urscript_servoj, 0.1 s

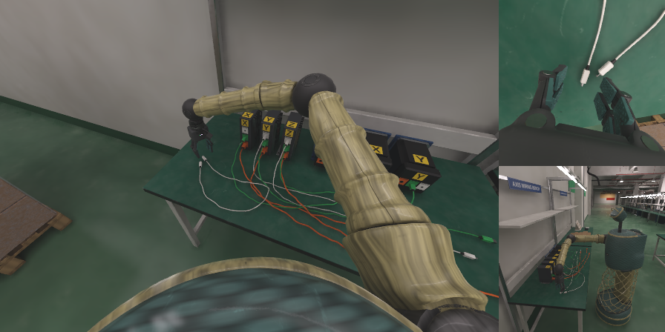R joints 99 7 65 73 -74 -69 33, 845 127 60, 2 1 -100, -47 88 0, 60. Torso joints 630. Base. Head -8 47. Camera 129 -11 679, 68 -9 -73, -14 -99 0
servoj([1.7275, 0.1266, 1.1314, 1.2698, -1.2971, -1.2075, 0.5730])
rq_move(119)
set_torso([0.630])
set_base([0.000, 0.000, 0.0000])
set_head([-0.1382, 0.8180])

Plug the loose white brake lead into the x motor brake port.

servoj([1.7294, 0.1352, 1.1235, 1.2958, -1.3020, -1.1948, 0.5885])
rq_move(203)
